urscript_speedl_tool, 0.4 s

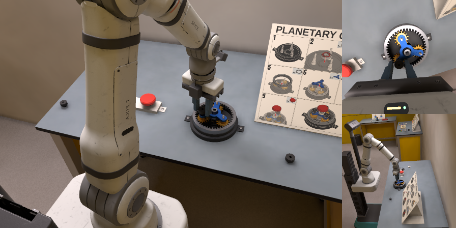R 49 632 661, 0 100 0, 79 0 -62, 31. Camera 710, -5 70 71, 100 7 0

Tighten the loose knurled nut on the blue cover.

speedl(in_tool([0.000, 0.002, 0.000, -0.02, -0.01, -2.05]), a=5)
rq_move(182)
